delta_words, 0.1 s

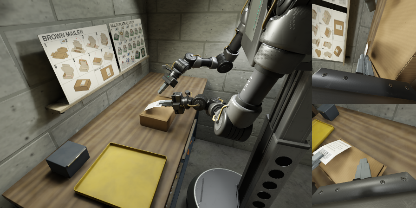R 14 468 917, -65 71 -27, -38 0 93, 0. L 21 466 768, -91 22 34, 21 97 -9, 0. Base. Camera 604, -1 52 85, 100 3 0

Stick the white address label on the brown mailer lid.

R right 0 L right 38 down 17 away 38 tipnear 1 cw 2 tipright 2 close 1 B500500500
